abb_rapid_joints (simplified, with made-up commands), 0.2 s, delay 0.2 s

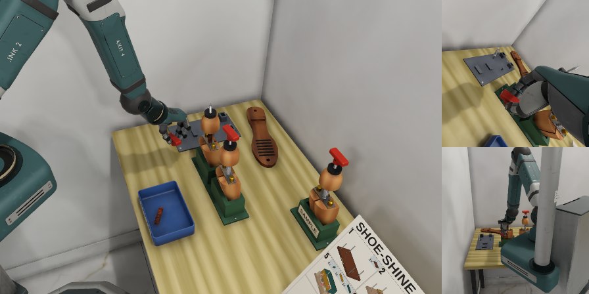R joints 21 39 129 -25 2, 500 -153 920, 1 2 -100, 92 -39 0, 16, tips 14 31 124, 21 61 125, 4 61 126. Torso joints 743. Base. Camera -188 -633 1687, 65 31 -69, 46 -89 4
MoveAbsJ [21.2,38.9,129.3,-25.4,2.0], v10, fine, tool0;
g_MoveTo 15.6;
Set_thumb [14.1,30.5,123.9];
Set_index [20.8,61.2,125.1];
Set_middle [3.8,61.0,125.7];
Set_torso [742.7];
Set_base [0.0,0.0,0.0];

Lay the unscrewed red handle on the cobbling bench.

MoveAbsJ [19.0,56.1,125.7,-38.8,2.4], v400, fine, tool0;
g_MoveTo 1.2;
Set_thumb [14.1,39.9,121.3];
Set_index [21.2,55.4,123.0];
Set_middle [4.2,56.6,123.5];
Set_base [-0.1,0.0,0.0];
